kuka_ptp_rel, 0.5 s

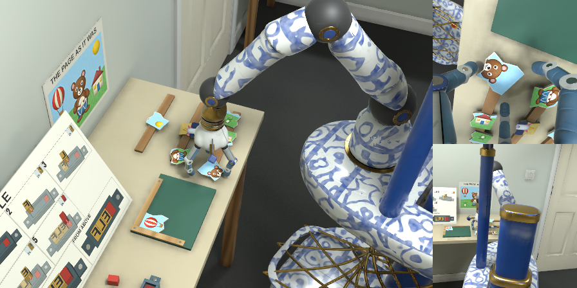R joints -53 35 -17 112 17 35 15, 391 278 27, 0 1 -100, 98 18 1, 90, tips 0 -53 147, 46 26 147, -46 26 146. Torso joints 503. Camera -217 1093 1164, 41 -56 -72, -78 -63 5

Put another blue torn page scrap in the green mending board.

PTP_REL {A1 0.34, A2 1.19, A3 0.43, A4 -0.24, A5 0.33, A6 -0.80, A7 -0.26}
GRIP(86.5)
SET_thumb({thumb_x 0.0, thumb_y 1.7, thumb_z 0.0})
SET_index({index_x -1.7, index_y -0.7, index_z 0.0})
SET_middle({middle_x 3.5, middle_y -1.4, middle_z -0.1})
